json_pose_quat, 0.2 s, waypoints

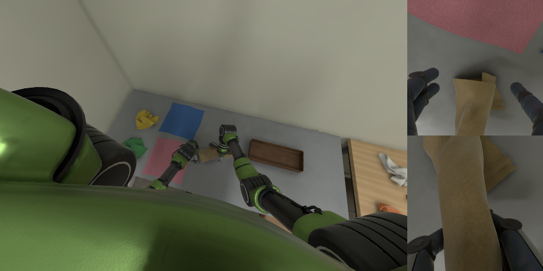R 403 -1 871, 3 0 -100, 100 3 3, 0, tips 0 -15 142, 12 -3 145, -12 -3 144. L 362 155 867, 5 -19 -98, 96 29 -1, 100, tips 0 59 145, 12 -58 147, -12 -58 147. Base. Head 18 66. Camera 90 19 1824, 39 13 -91, 30 -95 0
{"right": {"position": [0.403, -0.001, 0.871], "rotation": [0.014, 0.698, 0.716, 0.010], "gripper": 0.000, "thumb": [0.000, -0.015, 0.142], "index": [0.012, -0.003, 0.145], "middle": [-0.012, -0.003, 0.144]}, "left": {"position": [0.362, 0.155, 0.867], "rotation": [0.080, 0.591, 0.800, -0.062], "gripper": 0.100, "thumb": [0.000, 0.059, 0.145], "index": [0.012, -0.058, 0.147], "middle": [-0.012, -0.058, 0.147]}, "base": [0.000, 0.000, 0.000], "head": [0.310, 1.145]}

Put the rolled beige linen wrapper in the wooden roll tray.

{"right": {"position": [0.403, 0.000, 0.871], "rotation": [0.013, 0.698, 0.716, 0.010], "thumb": [0.000, 0.008, 0.130], "index": [0.012, -0.023, 0.132], "middle": [-0.012, -0.021, 0.133]}, "left": {"position": [0.363, 0.147, 0.866], "rotation": [0.083, 0.591, 0.800, -0.065]}}
